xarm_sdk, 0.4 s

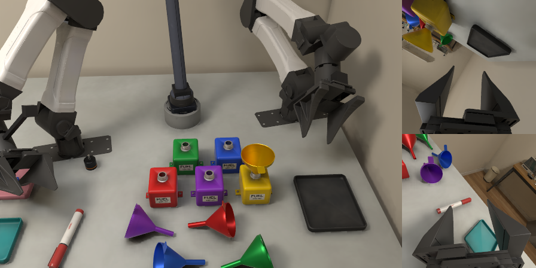R 290 -335 916, 83 34 -43, 55 -60 58, 75. L 270 251 906, 84 -32 -44, 17 92 -35, 61. Camera 848 -146 1459, -75 17 -64, 23 97 -1
right.set_servo_cartesian([290.4, -335.3, 916.4, 126.6, -43.4, 85.2])
right.set_gripper_position(850)
left.set_servo_cartesian([270.3, 251.2, 906.3, -141.1, 56.0, -156.4])
left.set_gripper_position(690)

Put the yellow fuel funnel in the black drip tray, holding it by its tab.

left.set_servo_cartesian([285.9, 217.1, 937.4, -159.3, 46.4, -174.8])
left.set_gripper_position(520)
